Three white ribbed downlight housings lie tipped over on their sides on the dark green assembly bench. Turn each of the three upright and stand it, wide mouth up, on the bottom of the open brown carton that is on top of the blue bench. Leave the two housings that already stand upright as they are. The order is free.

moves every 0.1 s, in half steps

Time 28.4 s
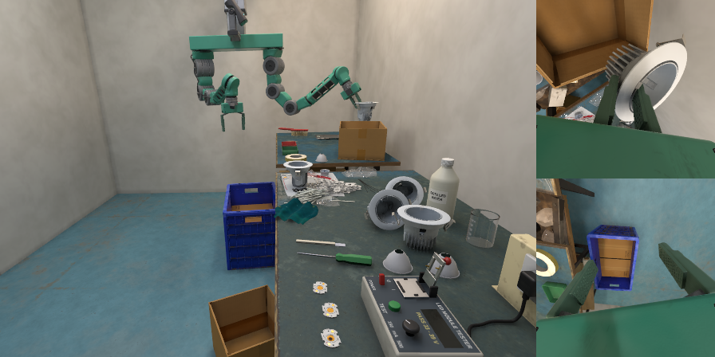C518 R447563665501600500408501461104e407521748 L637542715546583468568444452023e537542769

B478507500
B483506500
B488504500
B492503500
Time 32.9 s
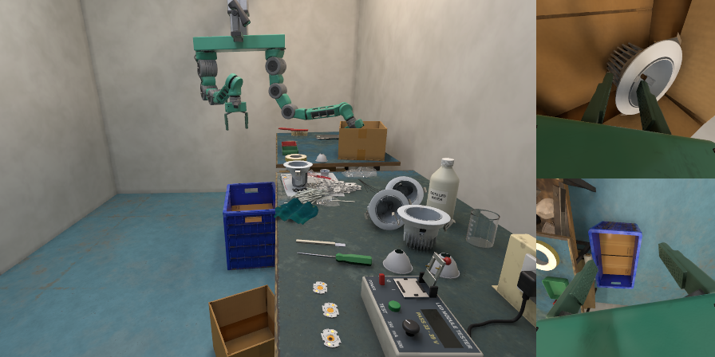C518 R451563674501600500408501461104e410521757 L648597726546584473571446454039e533549781

L479446511
L486428509
L494412505
L499404502
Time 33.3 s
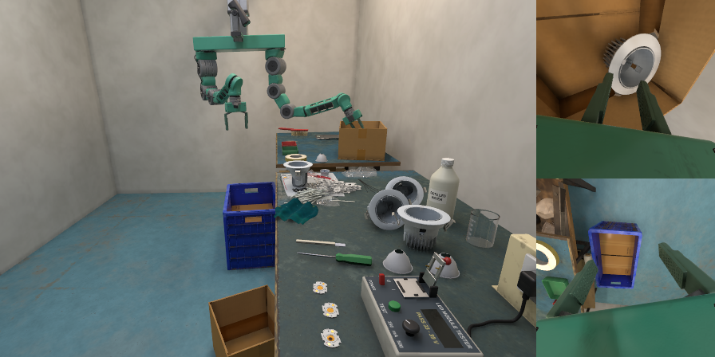C518 R450563674501600500408501461104e410521757 L645581728547584473571446454039e531549782

L497402500
L497406500
L497410500
L500426500
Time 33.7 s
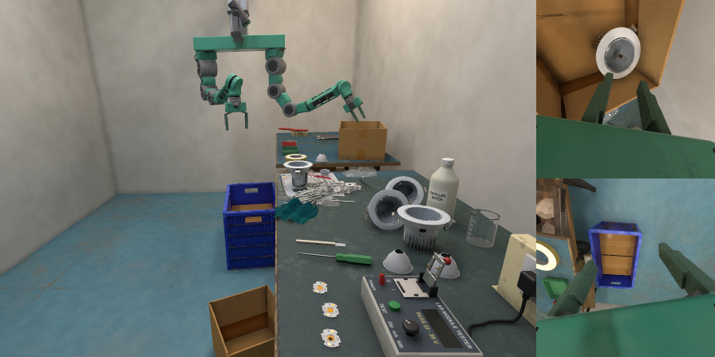C518 R451563674501600500408501461104e410521757 L645564728547584473571446454039e535546780

L500448500
L500474500
hold
hold
hold
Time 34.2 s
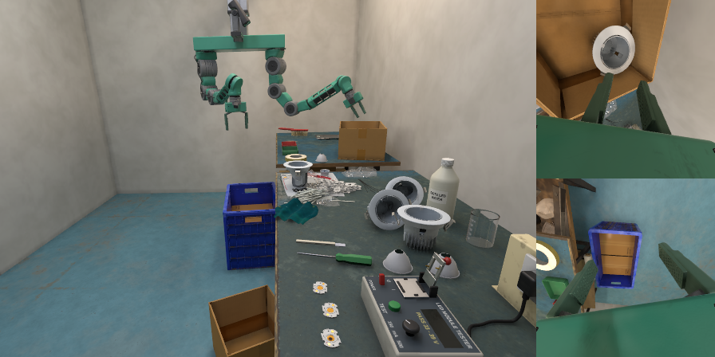C518 R451563674501600500408501461104e410521757 L645557728546584473571446454039e538544779

hold
B502500500
B505500500
B509499500
B513499500
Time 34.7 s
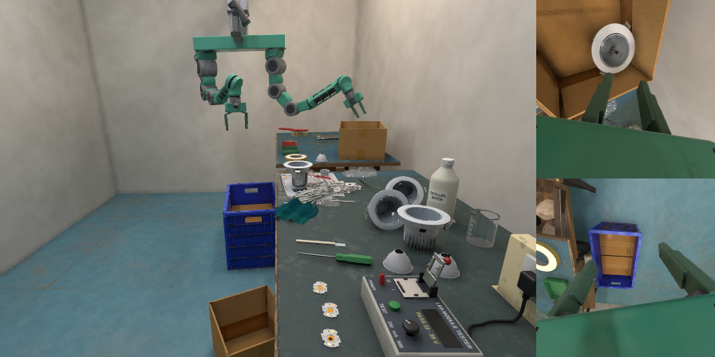C518 R450563672501600500408501461104e410521755 L645557726546584473571446454039e537544777

L498500499 B518498500
B522498500
B526498499
B529498499
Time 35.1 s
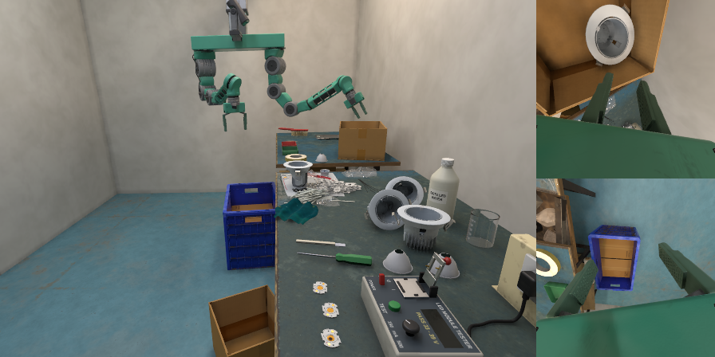C518 R449563663501600500408501461104e409521746 L643557717546584473571446454039e536544768

B533497500
B537497500
B541497499
B544496499
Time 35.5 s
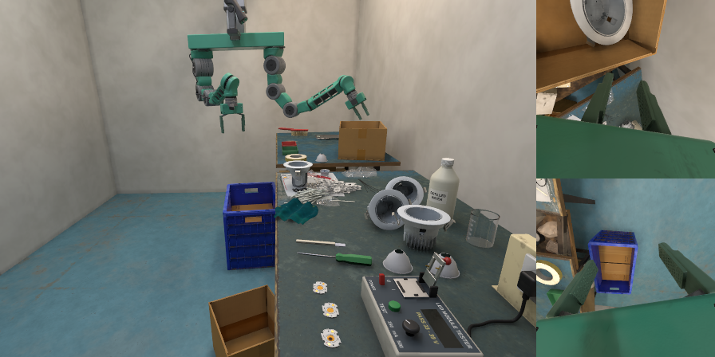C518 R448563650501600500408501461104e407521730 L642557704546584473571446454039e535544753

B548496499
B551496500
B554496500
B557495499
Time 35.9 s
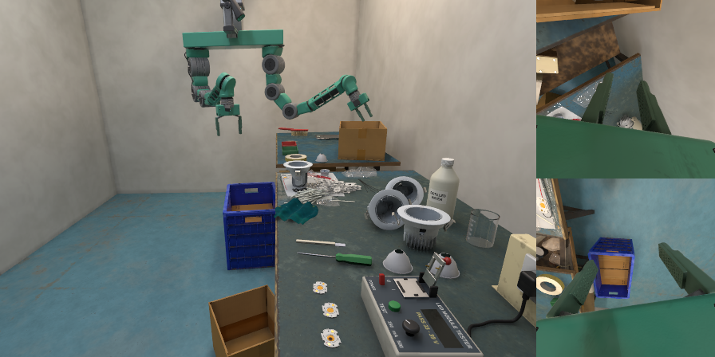C518 R445563626501600500408501461104e405521709 L640557679546584473571446454039e533544731

B560495499
B563495499
B565495499
B566494499
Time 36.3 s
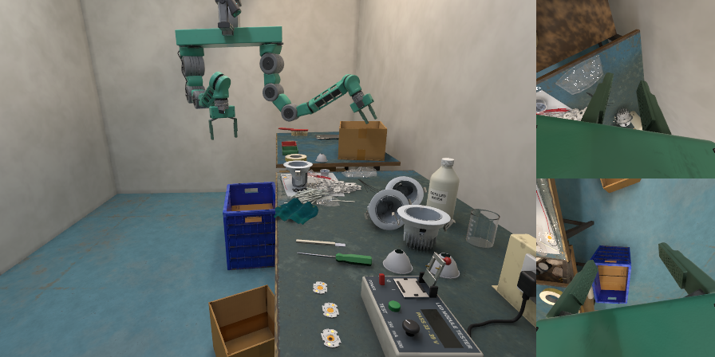C518 R442563599501600500408501461104e402521682 L637557652546584472570446454039e530544704

B568494499
B570494499
B572494499
B574494499
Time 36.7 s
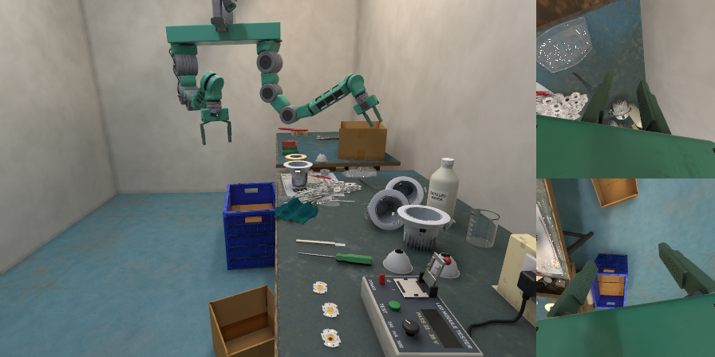C518 R438563569501600500408501462104e399521652 L633557621546584472570446453039e526544674

B575494499
B576494499
B576494499
B576494499
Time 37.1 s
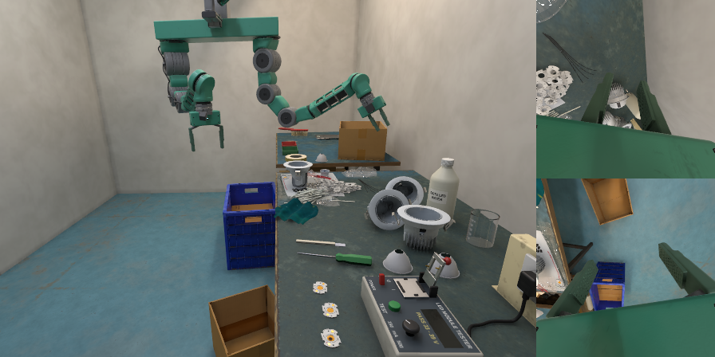C518 R435563536501600500408501462104e395521620 L629557588546584472570446453039e523544641

B577494499
B577493499
B576493499
B575494499
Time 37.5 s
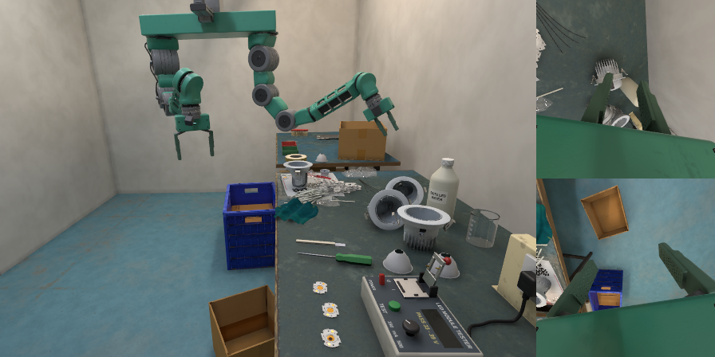C518 R430563503501600500407501462104e391521587 L625557554546584472570446453039e519544608

B574494499
B575494499
B573494499
B571494499
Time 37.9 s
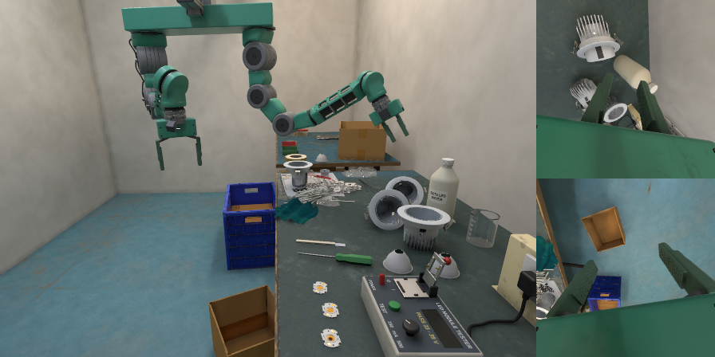C518 R426563471501600500407501463104e387521555 L621557522546584472570446453039e515544576

B569494499
B568495499
B566495499
B563495499
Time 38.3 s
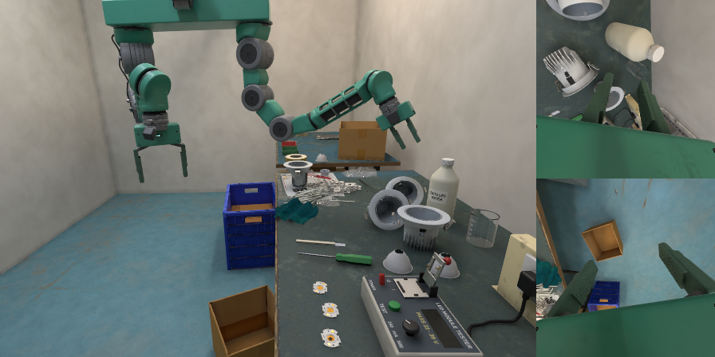C518 R422563442501600500407501463104e384521526 L618557492546584472570446453039e512544546

B561495499
B559495499
B556495500
B553495500
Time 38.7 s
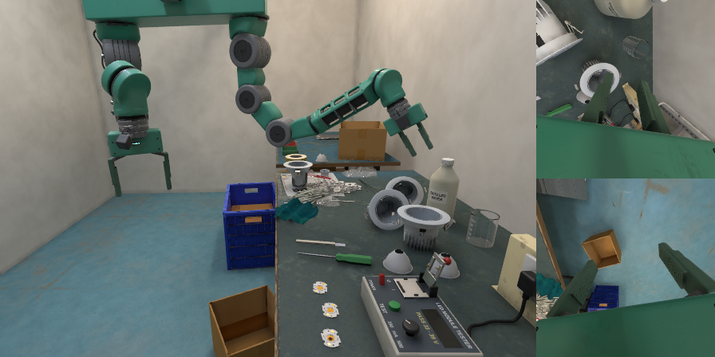C518 R419563417501600500407501463104e380521501 L614557466546584472570446452039e509544521

B550496499
B546496499
B543497499
B539497500
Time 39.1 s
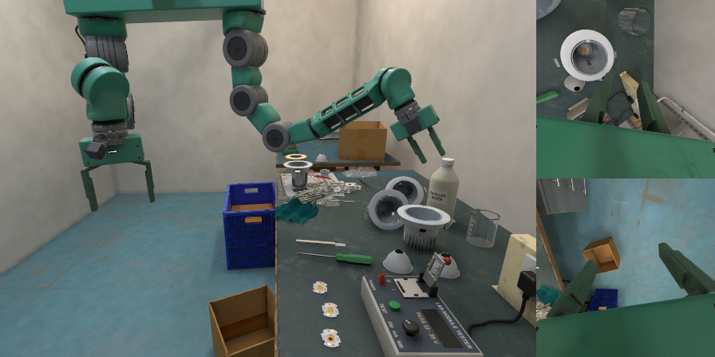C518 R416563397501600500407501463104e378521481 L612557446546584472570446452039e506544500

B536497500
B532497500
B528498499
B524498499
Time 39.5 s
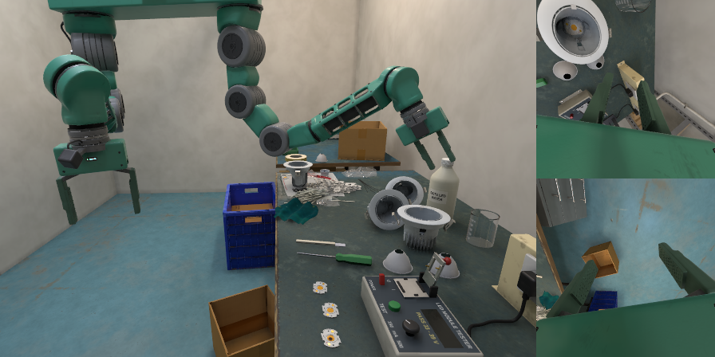C518 R414563383501600500407501463104e376521467 L610557432546584472569446452039e504544486

B520498500
B516499500
B512499500
B508499500
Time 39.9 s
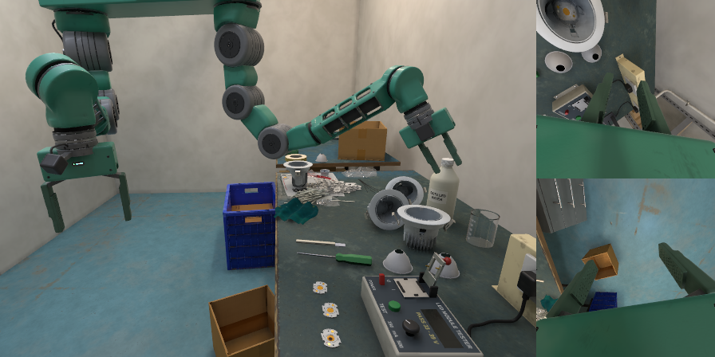C518 R413563375501600500407501463104e375521460 L609557424546584472569446452039e503544479

hold
hold
hold
hold
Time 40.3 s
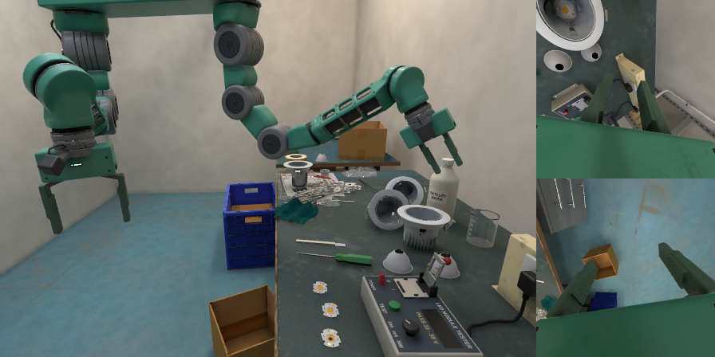C518 R413563375501600500407501463104e375521459 L609557424546584472569446452039e503544478

hold
L493506510509502502507
L489514521518504503500
L481520531527508508500
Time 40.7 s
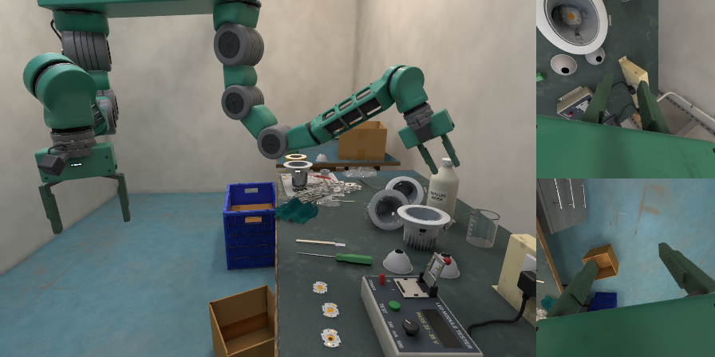C518 R413563375501600500407501463104e375521459 L607558426544586476569450448039e503544478

L477524540533510510500
L473526545536510510500
L472526547537510511500
L473526545537510511500
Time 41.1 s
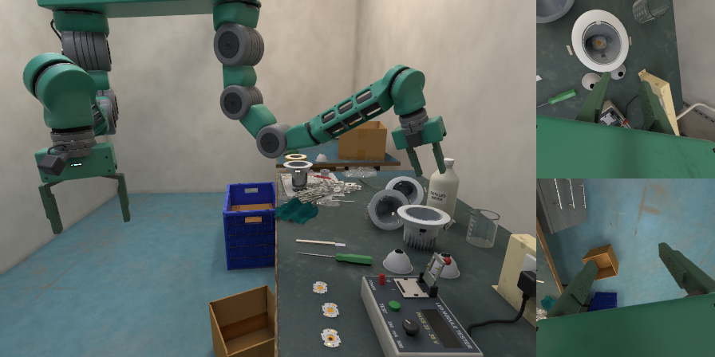C518 R413563375501600500407501463104e375521459 L602563435537593496568470433046e502543477

L476522545537510511500
L475524546538510509500
L475524546538510509500
L473522545537510511500
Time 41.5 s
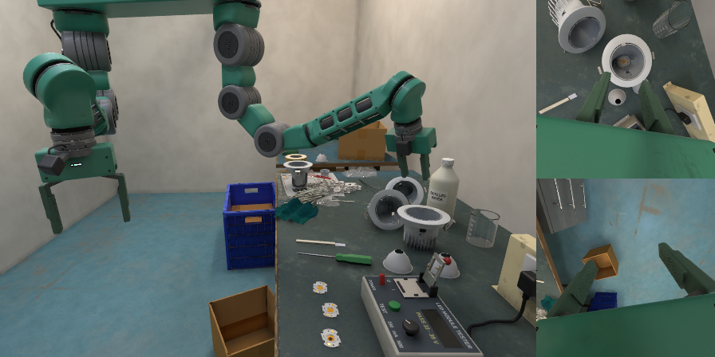C518 R413563375501600500407501463104e375521459 L597568445531593519563494423046e501542477

L476520545537510511500
L478520546537510511500
L476520545537510508500
L476520545537510508500
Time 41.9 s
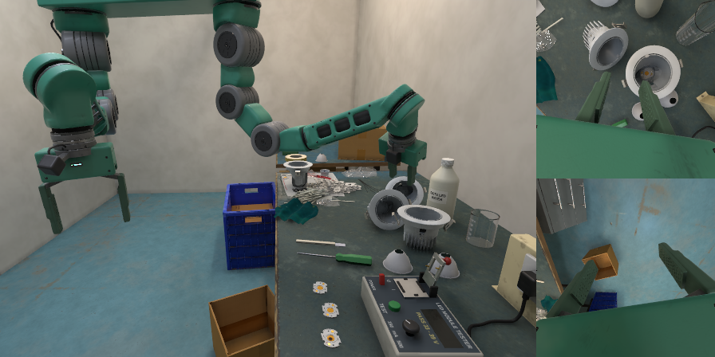C518 R413563375501600500407501463104e375521459 L592572454527587541557520420046e498542477

L475520546537510511500
L476516545537508511500
L479518544536508510500
L486534547530508507500
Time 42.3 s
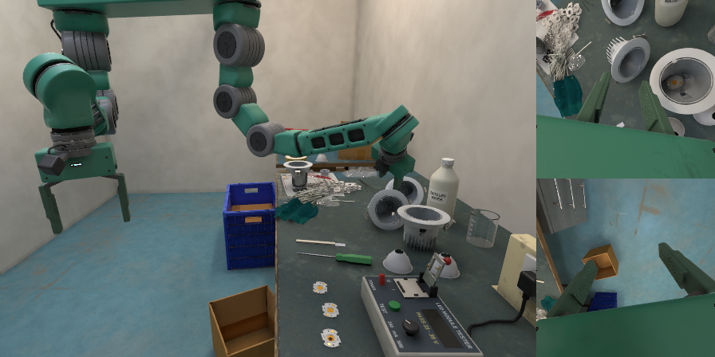C518 R413563375501600500407501463104e375521459 L587576464524576561549545425046e495542478

L497550553521506506500
L505550546512504501500
L508540532
L506522515500500500500
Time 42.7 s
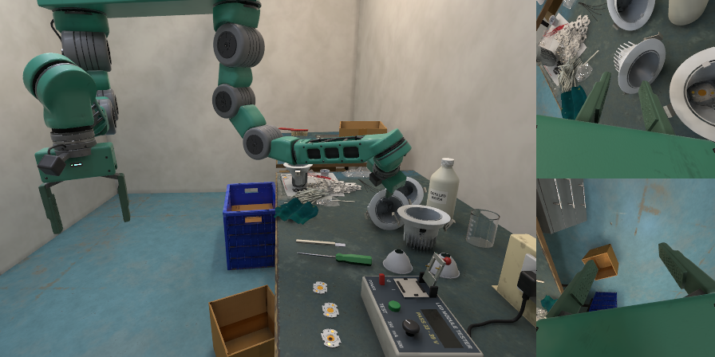C518 R413563375501600500407501463104e375521459 L587586473524570568546553429046e492545481

hold
hold
hold
hold
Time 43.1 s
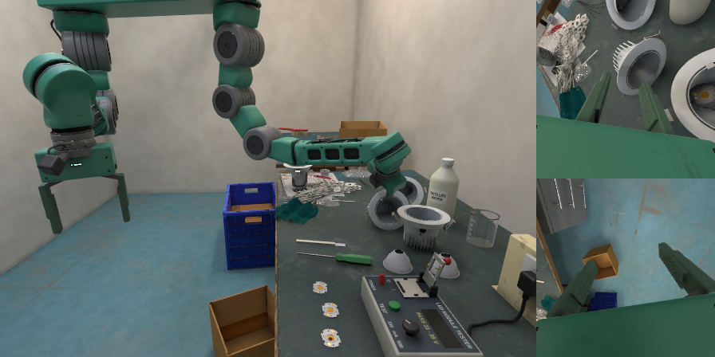C518 R413563375501600500407501463104e375521459 L587587474524570567546553429046e492545481

L503514515500502500500
L507526530498502499500
L508536539498502499500
L509536537498502499500
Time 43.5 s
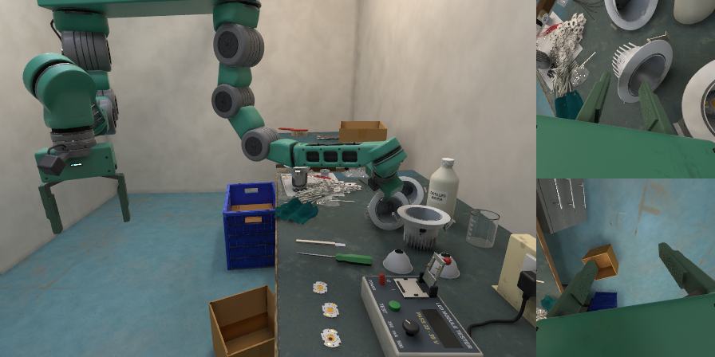C518 R413563375501600500407501463104e375521459 L589593480525570567545553428046e490547483

L510534533
L511530529
L511528526
L509522522
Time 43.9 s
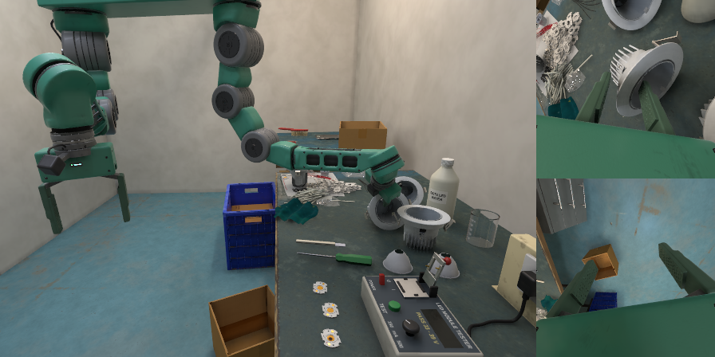C518 R413563375501600500407501463104e375521459 L591599486525570566545552428046e490548484

L506512512
L502504504500502500500
hold
L498500499500500500460
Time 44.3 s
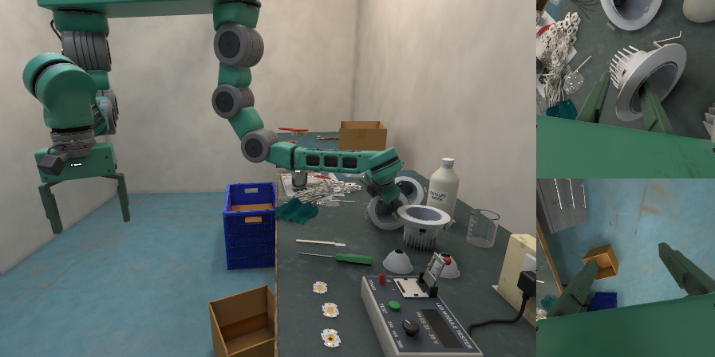C518 R413563375501600500407501463104e375521459 L591600487526570566544552427046e489548485

L500500500500500500460
L500500500500500500460
hold
L500500500500500500460
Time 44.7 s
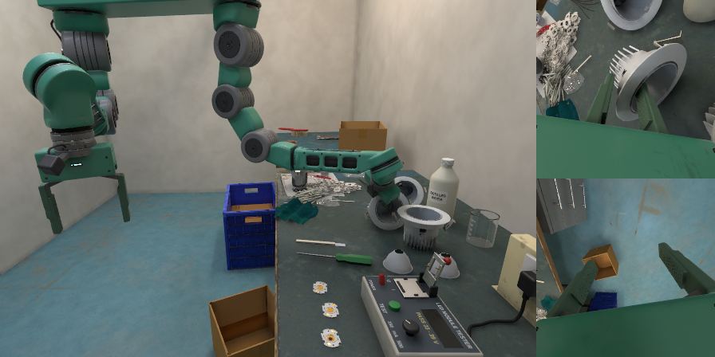C518 R413563375501600500407501463104e375521459 L591600487526570566544552427034e489548485

L500500500500500500466
hold
hold
hold
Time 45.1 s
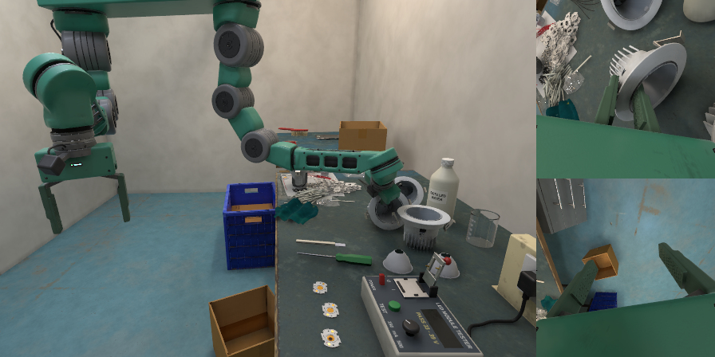C518 R413563375501600500407501463104e375521459 L591600487526570566544552427022e489548485

hold
hold
hold
L494474498
L488446496497500500500
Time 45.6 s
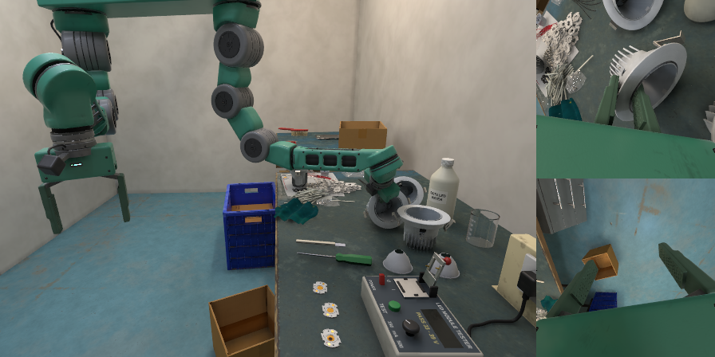C518 R413563375501600500407501463104e375521459 L590597487525571566544552427022e489548485

L485418496
L482406497500496497500
L486406495493490492500
L496420495485484486500
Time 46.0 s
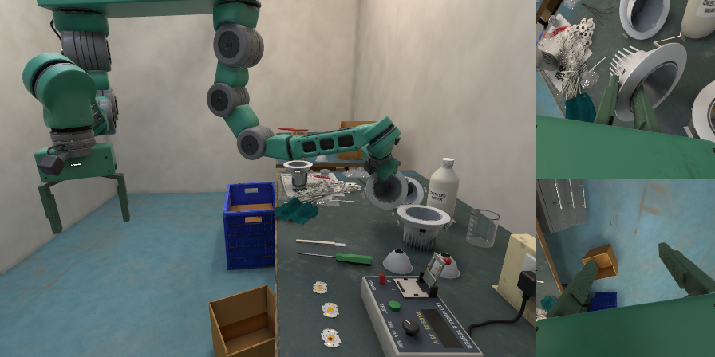C518 R413563375501600500407501463104e375521459 L586579486525573563549547426022e487546486

L510440497481478483500
L517460498479476481500
L520470497477474480500
L520472497477474480500
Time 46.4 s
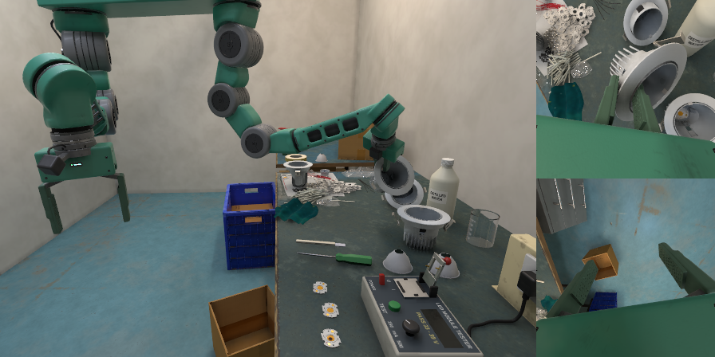C518 R413563375501600500407501463104e375521459 L590571485524580555567527431022e489545485

L520472497479476479500
L520472497480476480500
L520472497479476481500
L521470499477476480500
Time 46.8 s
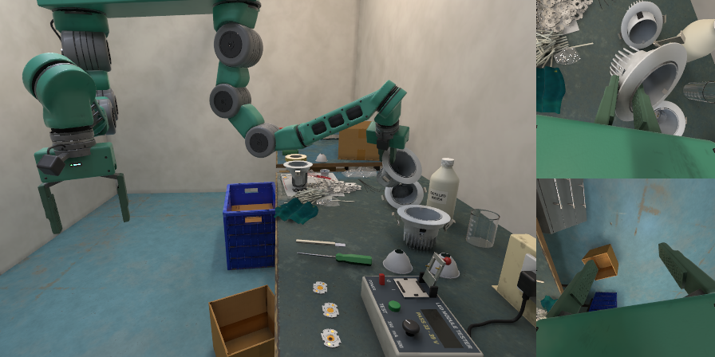C518 R413563375501600500407501463104e375521459 L594566485527585546581506441022e493544485

L521472499477476480500
L520472497477476480500
L521470496477476480500
L522470497477476480500
